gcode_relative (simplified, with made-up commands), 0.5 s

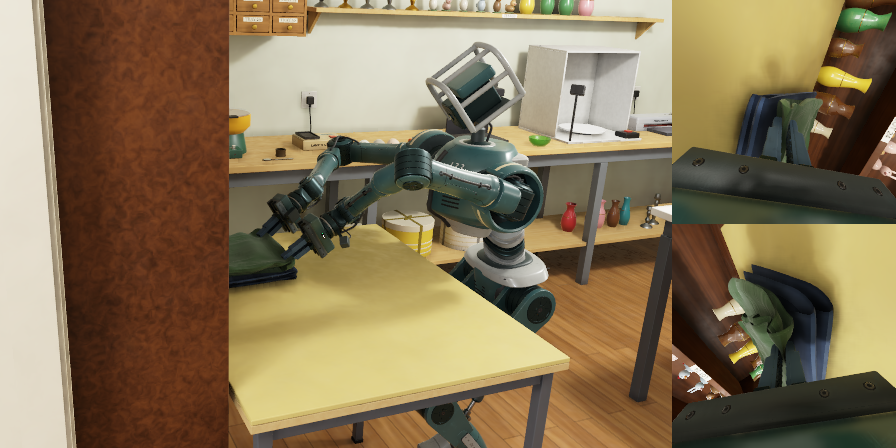R 600 -148 854, 78 35 -52, -53 -8 -85, 7. L 582 37 856, 84 15 -52, 52 8 85, 8. Base. Camera 1104 1756 1554, -34 -89 -32, -94 34 5

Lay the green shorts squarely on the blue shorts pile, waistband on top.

T1 G91 G1 X2.5 Y0.3 Z3.3 A0.2 B0.0 C-0.2 S40.1
T2 G91 G1 X3.1 Y0.4 Z3.1 A-0.1 B0.2 C-0.2 S24.1
